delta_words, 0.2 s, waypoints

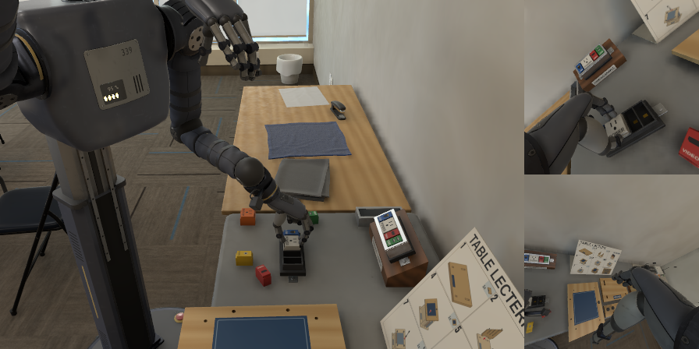R -63 206 732, 0 100 0, 79 0 -61, 96, tips 15 -12 123, 21 106 124, 4 106 125, -13 107 122, -28 104 102. L 62 721 907, 0 100 0, -100 0 2, 33, tips 15 -23 124, 24 -71 125, 6 -71 126, -10 -41 61, -22 -40 55. Base. Camera 1517, -1 50 87, 100 2 0

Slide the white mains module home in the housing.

R right 0 L up 1 close 22t501487497i499507498m499508498r500499498l501500499 B500500500
